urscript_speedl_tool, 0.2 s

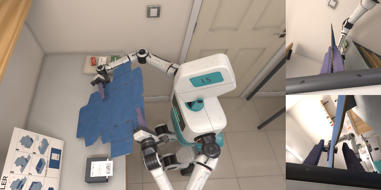R -203 1015 584, 25 -16 -95, 61 79 3, 56. L -6 864 433, -22 13 97, 61 79 3, 2. Base. Camera 2005, 1 86 52, 100 -1 0

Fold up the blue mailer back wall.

speedl(in_tool([0.000, 0.000, 0.000, 0.00, 0.00, 0.00]), a=5) # right
rq_move(223) # right
speedl(in_tool([0.000, 0.000, 0.000, 0.00, 0.00, 0.00]), a=5) # left
rq_move(254) # left
set_base([0.000, 0.000, 0.00])
